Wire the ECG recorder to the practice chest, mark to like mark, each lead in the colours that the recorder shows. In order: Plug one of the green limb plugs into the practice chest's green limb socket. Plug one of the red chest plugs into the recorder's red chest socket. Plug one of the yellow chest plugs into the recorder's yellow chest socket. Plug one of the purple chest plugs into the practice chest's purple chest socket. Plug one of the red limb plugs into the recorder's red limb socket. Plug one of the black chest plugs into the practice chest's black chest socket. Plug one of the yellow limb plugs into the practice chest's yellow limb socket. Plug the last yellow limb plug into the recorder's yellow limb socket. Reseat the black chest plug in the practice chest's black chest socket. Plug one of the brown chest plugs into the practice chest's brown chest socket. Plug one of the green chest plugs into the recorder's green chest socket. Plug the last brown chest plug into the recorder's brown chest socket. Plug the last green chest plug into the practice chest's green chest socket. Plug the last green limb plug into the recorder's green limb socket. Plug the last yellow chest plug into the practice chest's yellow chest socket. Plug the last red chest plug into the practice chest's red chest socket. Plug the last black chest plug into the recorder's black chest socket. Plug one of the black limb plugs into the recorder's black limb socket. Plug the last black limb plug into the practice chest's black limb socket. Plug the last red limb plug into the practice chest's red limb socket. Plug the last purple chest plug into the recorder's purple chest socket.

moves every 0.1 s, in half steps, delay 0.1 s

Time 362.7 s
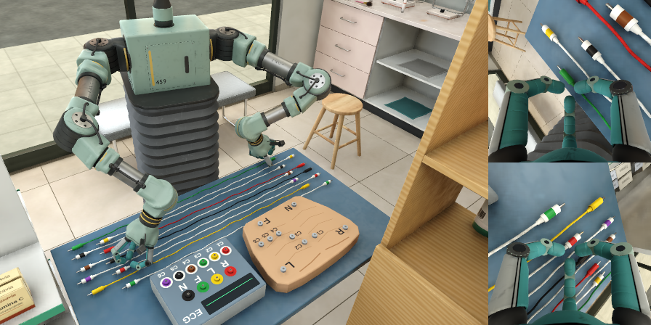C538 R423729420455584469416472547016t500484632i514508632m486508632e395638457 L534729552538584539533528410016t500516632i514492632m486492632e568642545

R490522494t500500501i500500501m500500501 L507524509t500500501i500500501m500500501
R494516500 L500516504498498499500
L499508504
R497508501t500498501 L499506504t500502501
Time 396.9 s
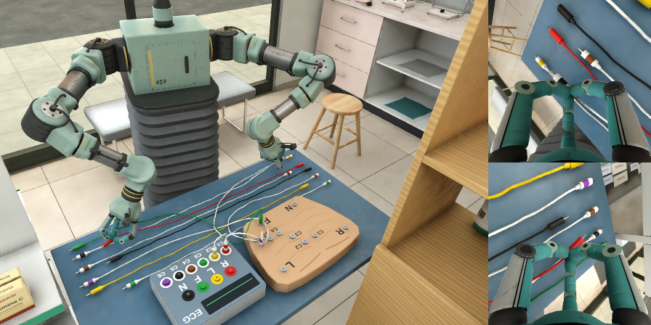C538 R409723437460584463411473535001t500491633i505503630m492506633e378630456 L542723540537586535528525407002t500508632i507496629m493493633e570629545

hold
hold
hold
R510482497501500498500 L497486490
R523464492501504496500 L494472476497498501500
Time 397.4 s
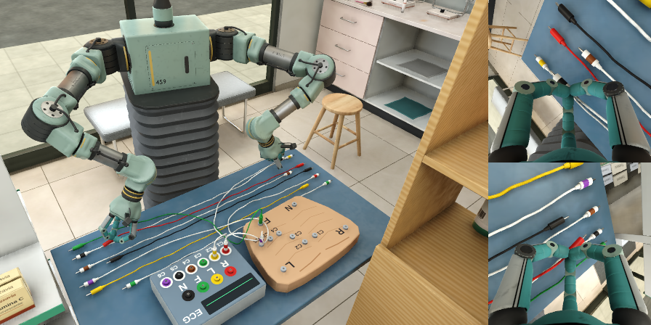C538 R409723437460584463411473535001t500491633i505503630m492506633e378630456 L542723541537586535528526407002t500508632i507496629m493493633e570629545

R544444485502510490500 L492458454492496503500
R559438480503518482500 L492454439487492506500
R577438474504524474500 L490452421482488508500
R582444472504528469500 L487452409479484511500
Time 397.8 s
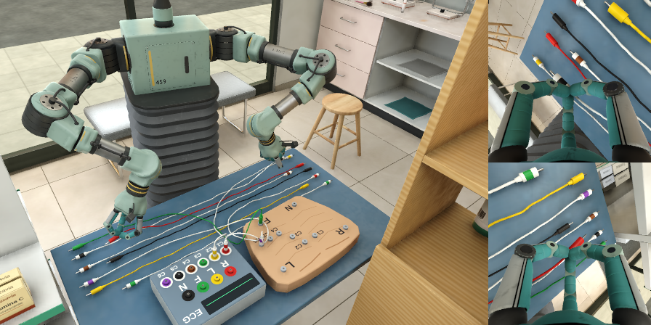C538 R417714434463587467411478541001t500491633i505503630m492506633e380625456 L541717532534588532530522407002t500508632i507496629m493493633e570625544

R585452471504530467500 L486456400473480513500
R580460471504530467500 L486462400471478514500
R576468472505532465500 L487470402469478514500
R572474475505532465500 L487474407469478514500
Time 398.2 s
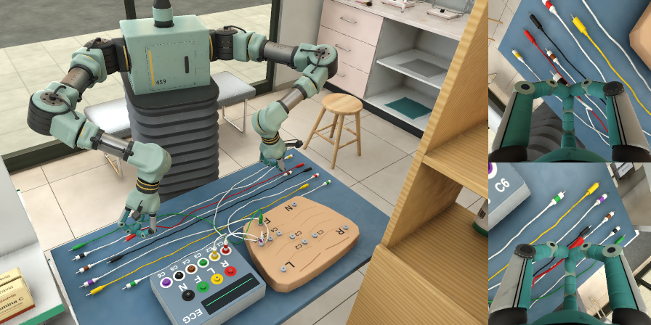C538 R432707429475594475417493556001t500491633i505503630m492506633e382624456 L539710515524595521540510409002t500508632i507496629m493493633e570621545

R572478477505532465500 L487478409468478515500
R570480476504530467500 L488480411468478515500
R570482476504530467500 L489482414468478515500
R568484475504530467500 L488484416468478515500
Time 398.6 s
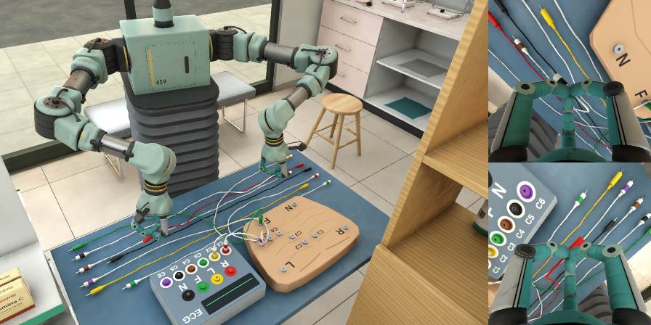C538 R445704425490598481430507571001t500491633i505503630m492506633e385627456 L537707498514599506551498414002t500508632i507496629m493493633e571622545

R570484476505532465500 L488486416468478515500
R569486478505532465500 L487488413466478515500e494518489
R569486478505532465500 L488488411467478513500e493518486
R570488476505530465500 L486488411469478514500
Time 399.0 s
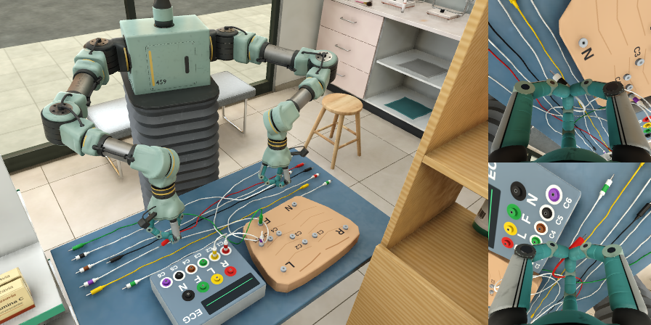C538 R458701421507599485447516583001t500491633i505503630m492506633e389631456 L535705483505599488563488423002t500508632i507496629m493493633e570626545

R572490475505530465500 L485490408468478515500
R577490474504530467500 L484490404468478515500
R581490474504532467500 L485492397468478515500
R586492474504532467500 L484494393469480514500i497501499m507507494
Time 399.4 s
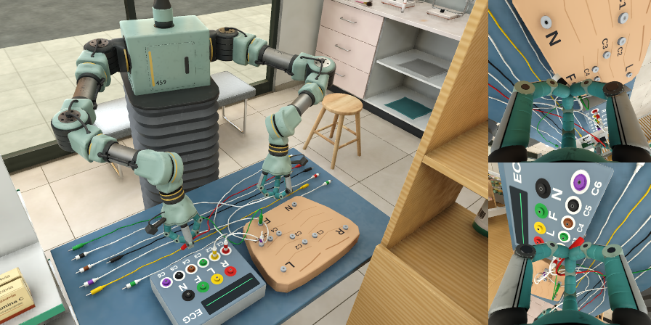C538 R472700416523596485467522592001t500491633i505503630m492506633e394637457 L532704465499596470574481435002t500508632i507496629m493493633e569630542

R595494471505532465500 L483496390471482512500t500494496i497502499m508508493
R601496467504530467500 L482500394477484510500t500493495i496502498m509508492
R601502467502524473500 L484504404483488506500t500492495i495503497m510509491
R593506470500516483500t500507495i495497497m509494493 L486508417i494503497m511509491
